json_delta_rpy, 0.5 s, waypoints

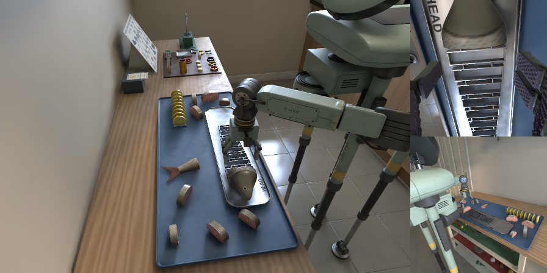R 515 145 94, 1 0 -100, 100 -9 1, 91. Base. Camera 708 758 700, -9 -77 -63, -99 14 -2

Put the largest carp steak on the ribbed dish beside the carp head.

{"arm": {"position": {"x": 15.0, "y": -194.6, "z": 4.0}, "rotation": {"roll": -0.3, "pitch": 0.4, "yaw": -25.3}, "grip": 0.28}}
